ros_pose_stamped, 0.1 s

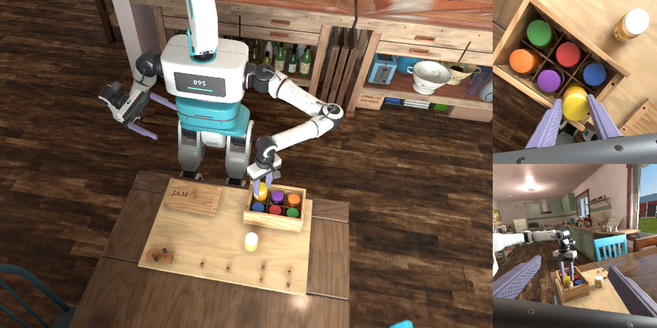R 336 -89 376, 31 95 -7, 92 -31 -25, 128. L 394 300 128, 0 0 -100, 71 -71 0, 47. Base. Camera 1217 353 1325, -61 -9 -79, -17 98 2
right_pose: {position: {x: 0.3365, y: -0.0888, z: 0.3761}, orientation: {x: -0.640, y: -0.354, z: -0.497, w: 0.467}}
right_gripper: {position: 0.1280}
left_pose: {position: {x: 0.3941, y: 0.3002, z: 0.1281}, orientation: {x: -0.924, y: -0.382, z: 0.001, w: 0.001}}
left_gripper: {position: 0.0474}
base: {forward: 0.0000, left: 0.0000, turn_left: 0.000}

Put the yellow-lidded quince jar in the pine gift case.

right_pose: {position: {x: 0.3363, y: -0.0888, z: 0.3762}, orientation: {x: -0.640, y: -0.354, z: -0.497, w: 0.467}}
left_pose: {position: {x: 0.3931, y: 0.2998, z: 0.0951}, orientation: {x: -0.924, y: -0.382, z: -0.001, w: 0.000}}
left_gripper: {position: 0.0375}
